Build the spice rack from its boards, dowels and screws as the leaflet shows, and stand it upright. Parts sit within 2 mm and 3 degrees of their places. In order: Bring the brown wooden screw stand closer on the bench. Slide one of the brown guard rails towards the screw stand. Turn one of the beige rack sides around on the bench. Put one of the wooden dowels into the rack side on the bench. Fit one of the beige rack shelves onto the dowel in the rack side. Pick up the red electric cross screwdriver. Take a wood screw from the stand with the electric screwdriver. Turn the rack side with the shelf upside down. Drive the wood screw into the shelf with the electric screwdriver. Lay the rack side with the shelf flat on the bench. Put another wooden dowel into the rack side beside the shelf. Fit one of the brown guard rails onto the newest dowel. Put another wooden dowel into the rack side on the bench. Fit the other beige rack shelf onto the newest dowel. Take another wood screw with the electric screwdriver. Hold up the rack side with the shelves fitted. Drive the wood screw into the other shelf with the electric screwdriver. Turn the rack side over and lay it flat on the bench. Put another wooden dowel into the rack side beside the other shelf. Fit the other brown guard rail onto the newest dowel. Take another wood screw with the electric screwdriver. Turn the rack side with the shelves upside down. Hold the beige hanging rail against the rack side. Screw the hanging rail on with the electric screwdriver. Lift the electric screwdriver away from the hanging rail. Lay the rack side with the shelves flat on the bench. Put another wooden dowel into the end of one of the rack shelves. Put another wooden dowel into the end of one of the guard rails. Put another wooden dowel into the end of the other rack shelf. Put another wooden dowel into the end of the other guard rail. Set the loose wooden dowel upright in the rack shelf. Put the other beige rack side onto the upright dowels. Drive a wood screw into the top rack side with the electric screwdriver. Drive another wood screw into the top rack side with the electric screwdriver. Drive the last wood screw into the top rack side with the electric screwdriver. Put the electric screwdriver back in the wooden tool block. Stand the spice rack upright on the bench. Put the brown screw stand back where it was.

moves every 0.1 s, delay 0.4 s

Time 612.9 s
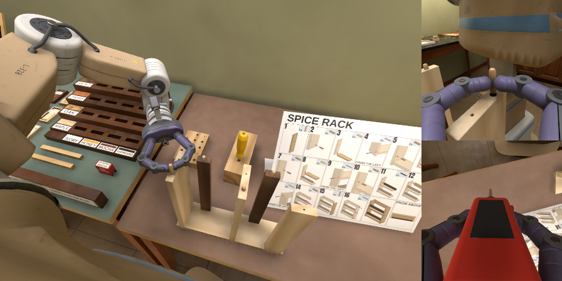C549 R598585263500600500415500552035t500473645i500524646e623509217 L483588307531498405405499469002t500511630i500492631e430545341

hold
hold
hold
hold
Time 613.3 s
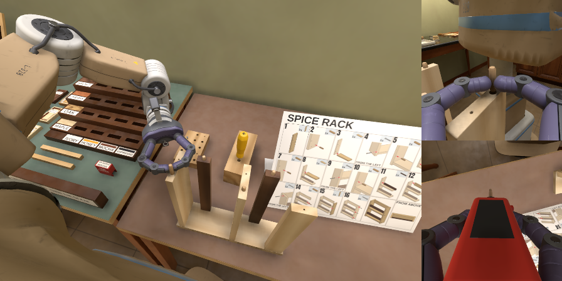C549 R598585263500600500415500552035t500473645i500524646e623509217 L483588307531498405405499469002t500511630i500492631e430545341

L499498500
L499498501
hold
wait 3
L500500498
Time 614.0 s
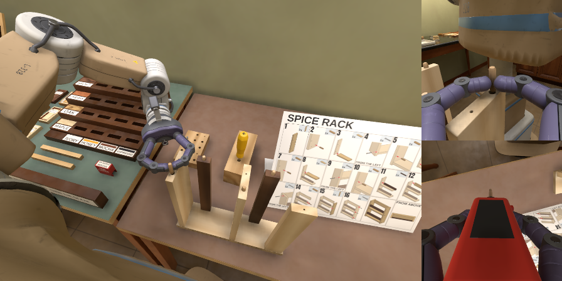C549 R598585263500600500415500552035t500473645i500524646e623509217 L483588308531498405405499469002t500511630i500492631e431544341

hold
L500500498
hold
L500500498
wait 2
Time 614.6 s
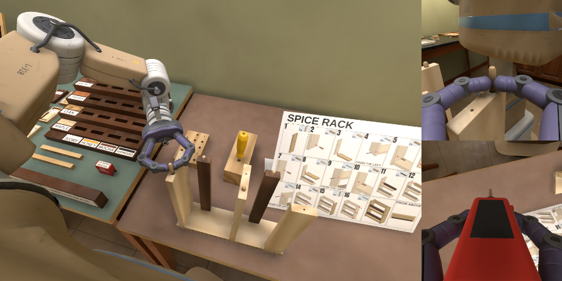C549 R598585263500600500415500552035t500473645i500524646e623509217 L483589308531498405405499469002t500511630i500492631e431545341

L500500498
hold
L499500498
L500499498
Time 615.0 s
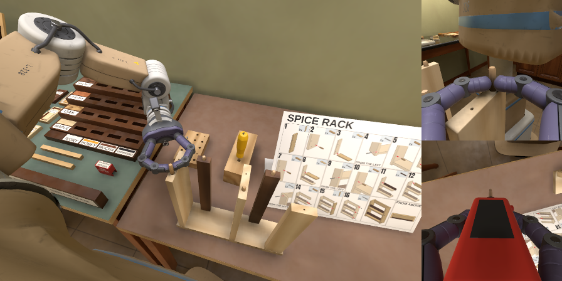C549 R598585263500600500415500552035t500473645i500524646e623509217 L483589307531498405405499469002t500511630i500492631e431545341

L500498498
hold
hold
hold
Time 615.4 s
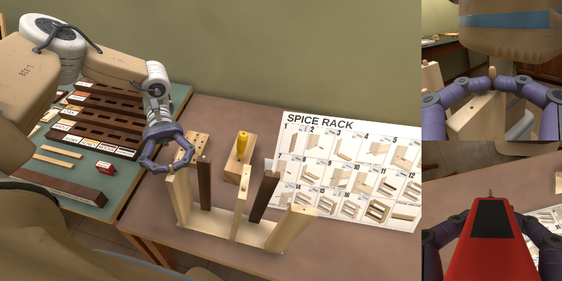C549 R598585263500600500415500552035t500473645i500524646e623509217 L483590307531498405405499469002t500511630i500492631e431545341

hold
hold
L499499498
hold
L500500498
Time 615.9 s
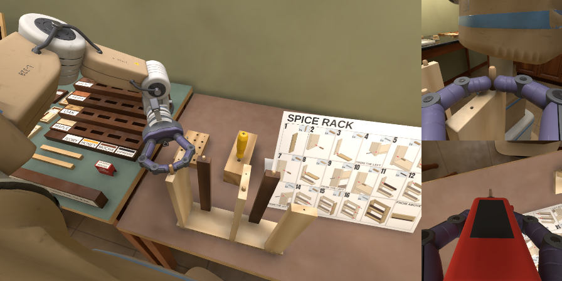C549 R598585263500600500415500552035t500473645i500524646e623509217 L483589307531498405405499469002t500511630i500492631e431545341

hold
L499500498
hold
hold
Li500504498
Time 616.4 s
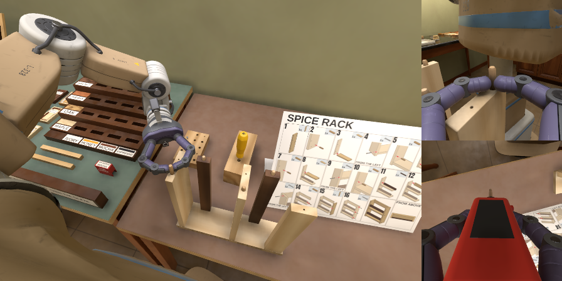C549 R598585263500600500415500552035t500473645i500524646e623509217 L483590307531498405405499469002t500510630i500492631e431545341

Lt500499499i500501499
Lt500501500i500499500
Lt500504500i500497500
L500499498t500506500i500495500
Lt500506501i500491500
Li500493500
Li500496500
Lt500501500
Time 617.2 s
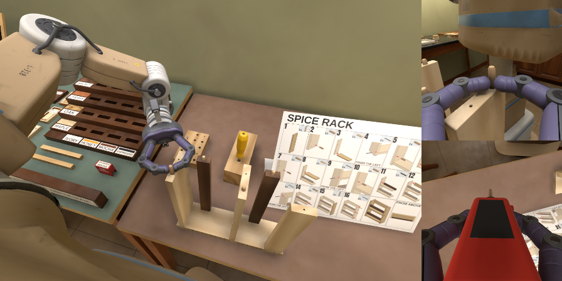C549 R598585263500600500415500552035t500473645i500524646e623509217 L483590307531498405405499469006t500512630i500490631e431545341

hold
hold
hold
L500489499
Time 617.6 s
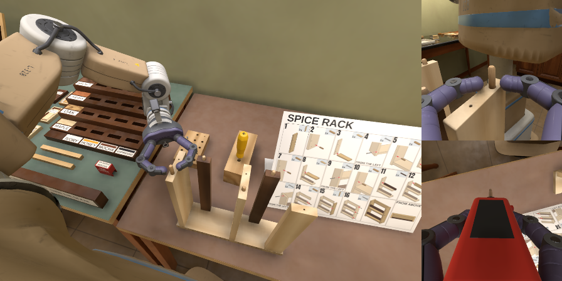C549 R598585263500600500415500552035t500473645i500524646e623509217 L483590307531498405405499469018t500517630i500483631e431545341

L500479499
L500476498
L500479498
L500486498
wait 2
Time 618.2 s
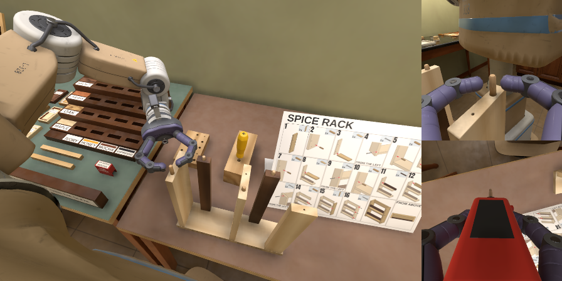C549 R598585263500600500415500552035t500473645i500524646e623509217 L483585308531498405405499469018t500517630i500483631e428543340

hold
Lt500502502i500498502
Lt500514511i500486511
Lt500534518i500465518
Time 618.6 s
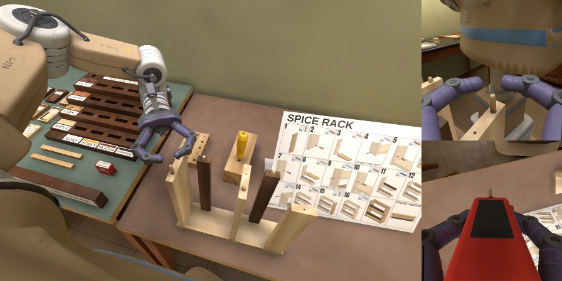C549 R598585263500600500415500552035t500473645i500524646e623509217 L483581308531498405405499469018t500517630i500483631e427541340

Lt500546514i500455514
Lt500539506i500460506
Lt500527499i500472499
Lt500513498
hold
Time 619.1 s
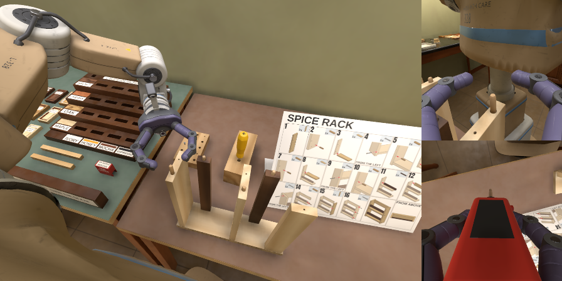C549 R598585263500600500415500552035t500473645i500524646e623509217 L483581308531498405405499469077t500547647i500454648e427541340

hold
L502497499505501501500t500488500i500512500
L503494501512502502500
L505491502519503503500t500489499e495479497
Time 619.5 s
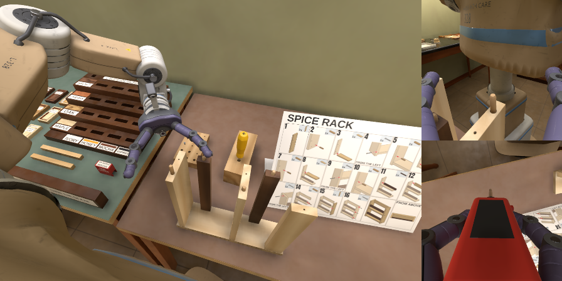C549 R598585263500600500415500552035t500473645i500524646e623509217 L483581308531498405405499469126t500574646i500426647e427541340

L507490503523504503500t500493499i500509499e495472496
L509489503526504504500t500494499i500510499e500470495
L509488503528505504500t500494500i500510499e504468495
L508488503528505504500t500494500i500511500e506466493
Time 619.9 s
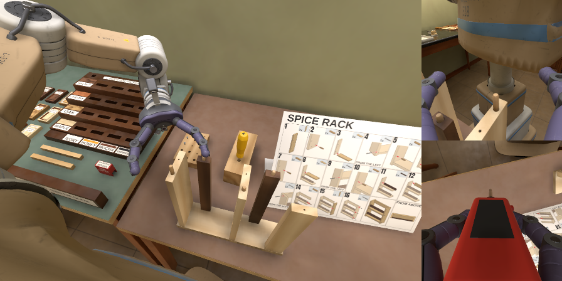C549 R598585263500600500415500552035t500473645i500524646e623509217 L484579308528514405404501472108t500562646i500438647e426537340

L508488503528505504500t500493500i500512500e508466492
L508489503528505504500t500493500i500513500e510468491
L508489503528505504500t500493500i500512500e512468489
L508489503528504504500t500492500i500512500e513464485
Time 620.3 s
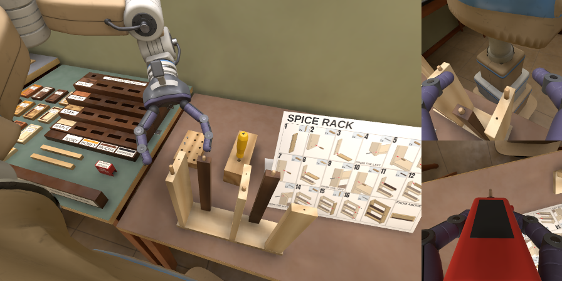C549 R598585263500600500415500552035t500473645i500524646e623509217 L488576311520552417402506480090t500555646i500449646e425523337

L508489502528504504500t500492500i500512500e515464483
L508490502528505504500t500492500i500512500
L508490502528505504500t500490500i500505500
L510490503528506504500t500488500i500505500e523465476
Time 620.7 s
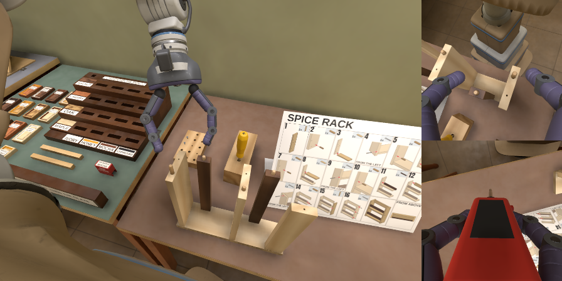C549 R598585263500600500415500552035t500473645i500524646e623509217 L491572314511582444401506490067t500546646i500463647e429509332

L512491503526509503500t500488500i500503500e526466473
L520493505518516501500t500499500e531477479
L527496506510522500500t500497499i500509498
L531499508504525500500t500499500i500501500
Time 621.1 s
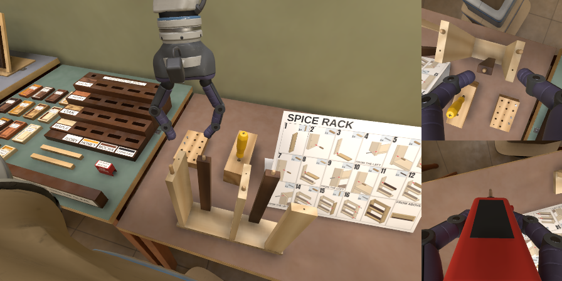C549 R598585263500600500415500552035t500473645i500524646e623509217 L495569316503598482400503500046t500535646i500472647e436495323

L528500507501524500500t500494499i500505499
L522499505500520499500t500497501i500497501
L514498503500514499500t500499500i500501500
L506499501501507499500t500499501i500497501
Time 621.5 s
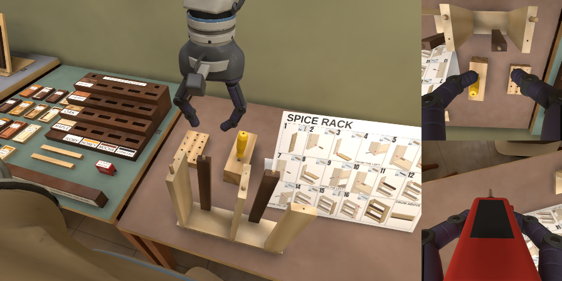C549 R598585264500600500415500552035t500473645i500524646e622509217 L506568320500600500404500529034t500529645i500479646e450488317

Lt500499500
hold
hold
hold
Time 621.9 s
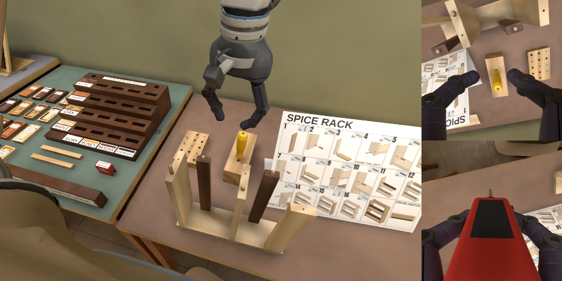C549 R598585263500600500415500552035t500473645i500524646e622509217 L513568321500600500413500549032t500526646i500478646e457488315

hold
L498499500
L497499500
hold
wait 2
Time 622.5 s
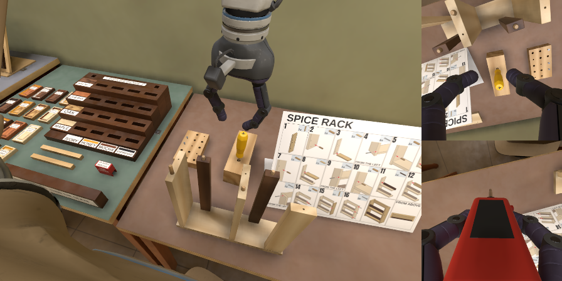C549 R598585263500600500415500552035t500473645i500524646e622509217 L513568321500600500413500549033t500525646i500476647e457488315

B497501505
B490504518
B479509536
B470512551
B465513558
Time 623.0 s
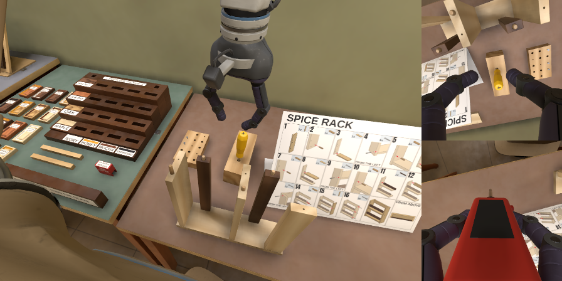C549 R598585263500600500415500552035t500473645i500524646e622509217 L513568322500600500413500549033t500525646i500476647e456488314

B466513558
B470512552
B478509539
B488505521
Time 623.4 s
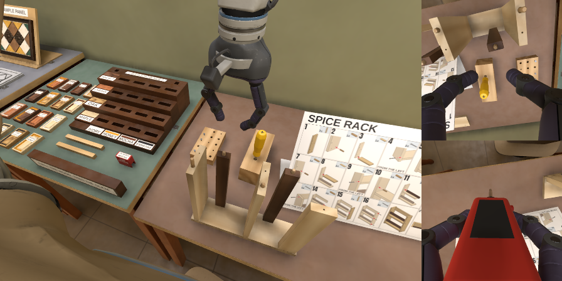C549 R597585263500600500415500552035t500473645i500524646e620508218 L512568321500600500413500549033t500525646i500476647e451488312

hold
hold
hold
L497498497500500500500
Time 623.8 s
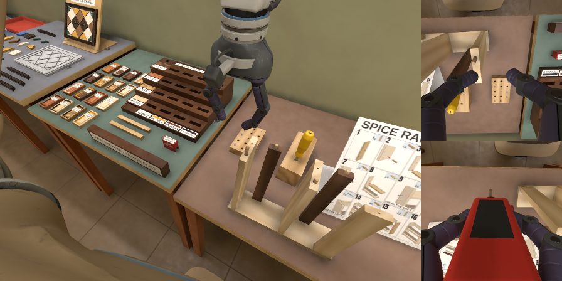C549 R598585264500600500415500552035t500473645i500524646e623509218 L513568322501600500413500549033t500525646i500476647e457488315

L496498498
hold
hold
hold
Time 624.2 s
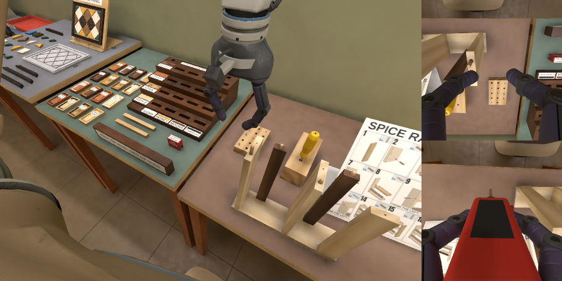C549 R598585263500600500415500552035t500473645i500524646e622509217 L513568322500600500413500549033t500525646i500476647e456488315

hold
L505506498
L512513496
L518519495
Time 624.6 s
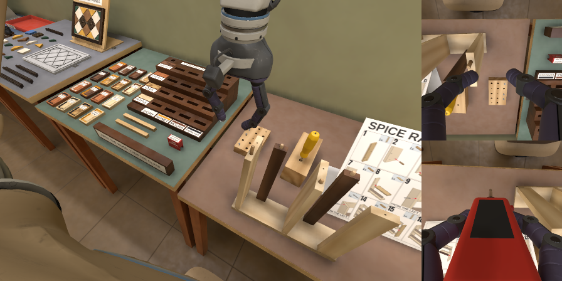C549 R598585263500600500415500552035t500473645i500524646e622509217 L513568322500600500413500549033t500525646i500476647e457488315

L521522495
L518519496
L513513497
L506507497
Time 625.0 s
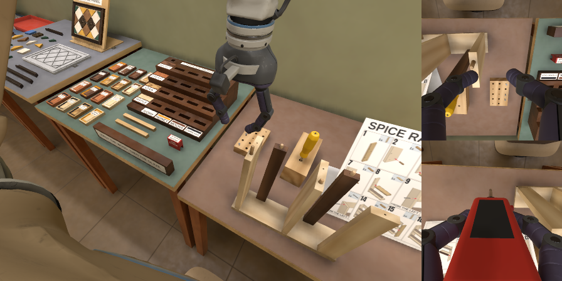C549 R598585263500600500415500552035t500473645i500524646e622509217 L517572321500600500413500549033t500525646i500476647e462491316

hold
hold
hold
hold
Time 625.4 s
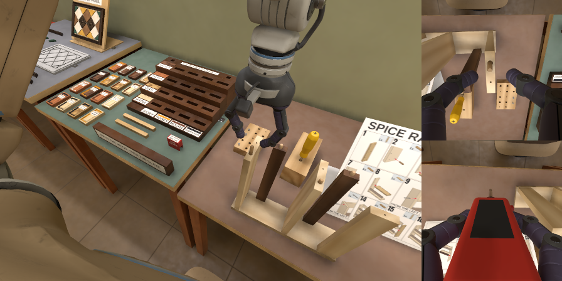C549 R598585263500600500415500552035t500473645i500524646e622509217 L524580319500600500413500549033t500525646i500476647e469495317

hold
L498507501
L497517501
L497527501
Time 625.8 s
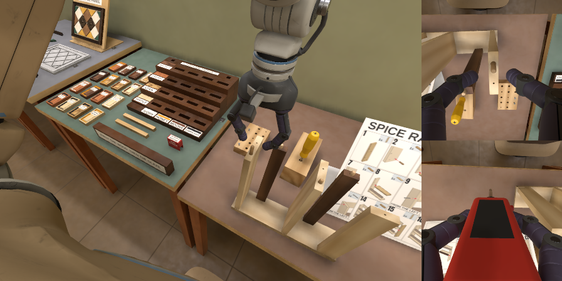C549 R598585263500600500415500552035t500473645i500524646e622509217 L524580319500600500413500549033t500525646i500476647e469495317

L498535500
L498539499e511521511
L498539499e511521509
L498535499
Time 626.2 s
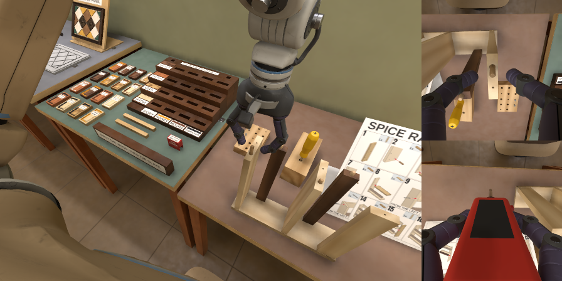C549 R598585263500600500415500552035t500473645i500524646e622509217 L524587320500600500413500549033t500525646i500476647e470499320

L498528499
L498519499
L499511499
L499507499
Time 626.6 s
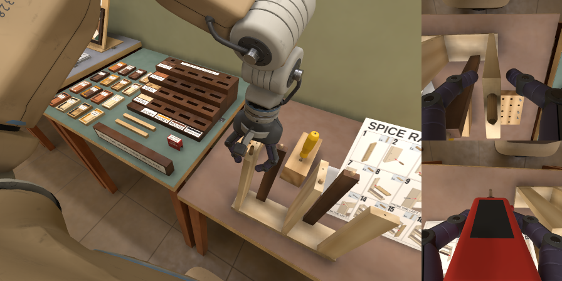C549 R598585263500600500415500552035t500473645i500524646e622509217 L524604320500600500413500549033t500525646i500476647e474507324

L498507500
L498508500
L498509500
L498509500
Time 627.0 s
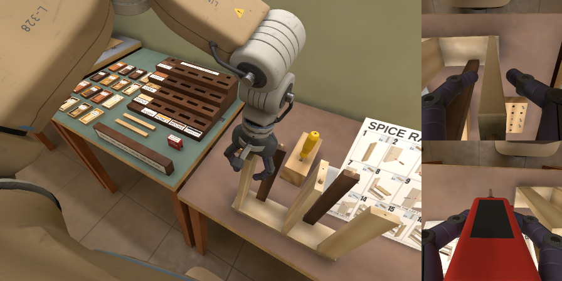C549 R598585263500600500415500552035t500473645i500524646e622509217 L524610320500600500413500549033t500525646i500476647e476512326

L498510499
L498511499
L497512499
hold
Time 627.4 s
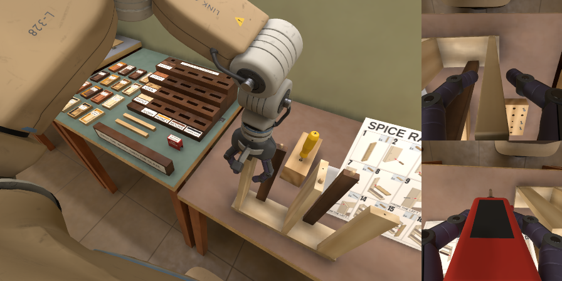C549 R598585264500600500415500552035t500473645i500524646e622509217 L524612320500600500413500549033t500525646i500476647e476514326

L497512499
hold
hold
L497500499
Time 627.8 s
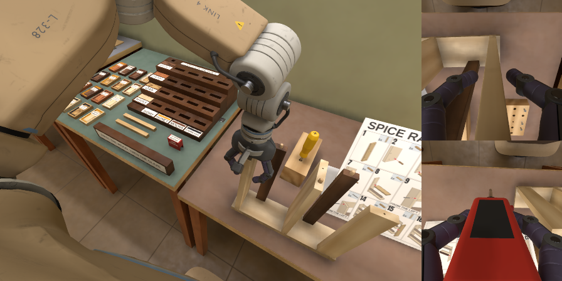C549 R598585264500600500415500552035t500473645i500524646e622509218 L524613321501600500413501549033t500525646i500476647e477514327

L497486499
L498465499e494477491
L498449499e490468487
L498447498e489470486
L498457499499501500500e493478487
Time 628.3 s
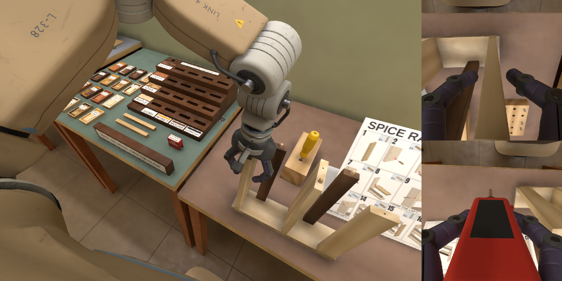C549 R598585264500600500415500552035t500473645i500524646e622509217 L524611320500600500413500549033t500525646i500476647e476513326

L500471500499504501500e498486490
L502483501500509501500
L505493501500516500500
L507496502500522500500
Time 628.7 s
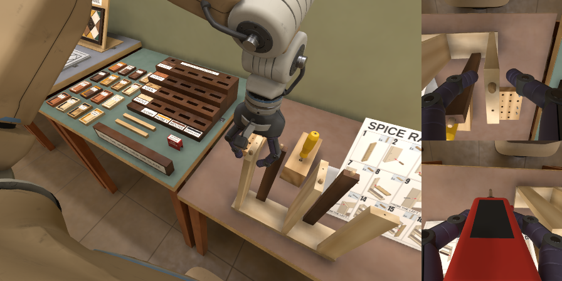C549 R598585263500600500415500552035t500473645i500524646e622509217 L524591320500600500413500550033t500525646i500476647e471500321

L508497502500525500500
L509498502500527500500
L510498501500528499500
L509497502500528499500
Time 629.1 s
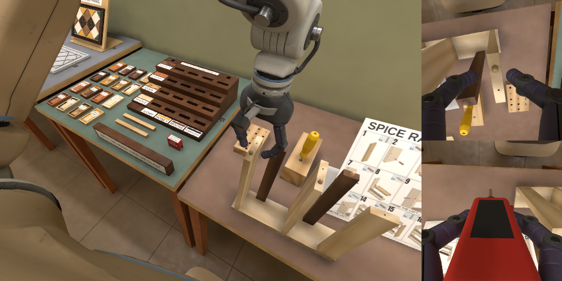C549 R598585263500600500415500552035t500473645i500524646e622509217 L526587320500600500426500568033t500525646i500476647e472498318

L509497502500528500500
L509497502501529500500e512498487
L510497502501529499500e511498487
L509497502500528499500e511500490
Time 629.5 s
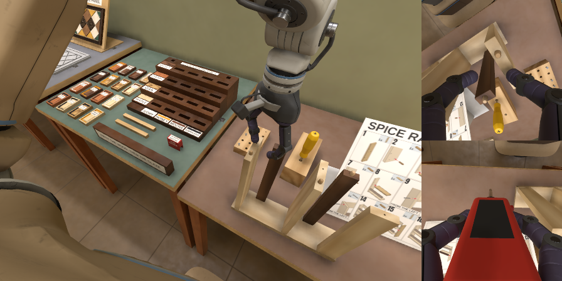C549 R598585263500600500415500552035t500473645i500524646e622509217 L531586321500600499459501591033t500525646i500476647e476497314

L509497502500528500500e512503493
L509498502500528500500e512506496
L508498502500526500500e511508498
L507498502500524499500e510507498
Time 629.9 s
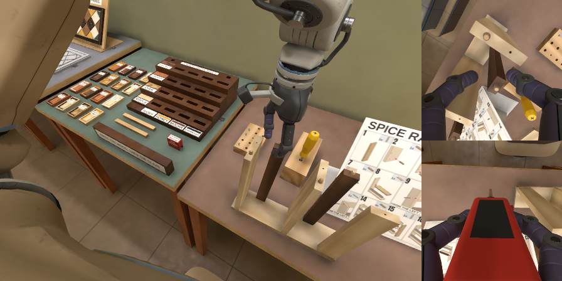C549 R598585263500600500415500552035t500473645i500524646e622509217 L536585322500600500500500600033t500525646i500476647e480496309

L505498501500519499500e508506498
L503498500501513500500e507506499
L501498500501506500500
L499499500500502500500
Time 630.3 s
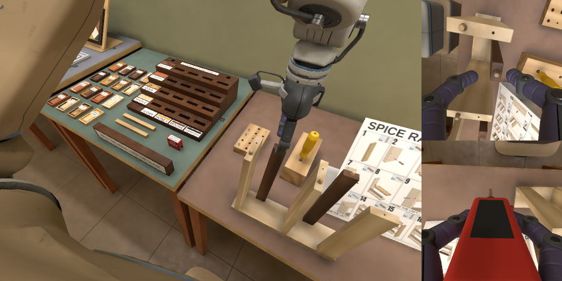C549 R598585263500600500415500552035t500473645i500524646e622509217 L540585324500600499539501592033t500525646i500476647e484498308

hold
hold
L498506499500498499500
L497514499500497499500
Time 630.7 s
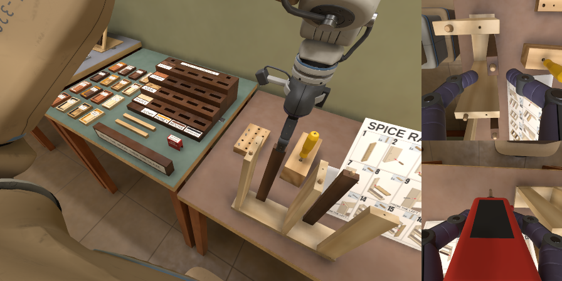C549 R597585263500600500415500552035t500473645i500524646e622509217 L541585324499600500550500587033t500525646i500476647e486500308

L497520499500497499500
L498521499
L498520499
L498517499
